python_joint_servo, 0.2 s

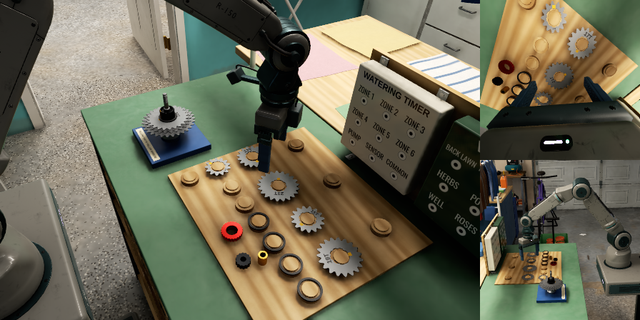R joints -14 32 -21 97 13 54 42, 585 -9 971, 0 0 -100, 81 59 0, 95. Torso joints 516. Base. Camera 230 -464 1461, 39 63 -67, 86 -51 1
arm.servo_j([-0.249, 0.550, -0.363, 1.696, 0.235, 0.936, 0.731])
arm.gripper.move(0.095)
torso.move(0.516)
base.move(0.000, 0.000, 0.000)

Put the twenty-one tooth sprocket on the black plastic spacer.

arm.servo_j([-0.212, 0.615, -0.360, 1.689, 0.268, 0.887, 0.734])
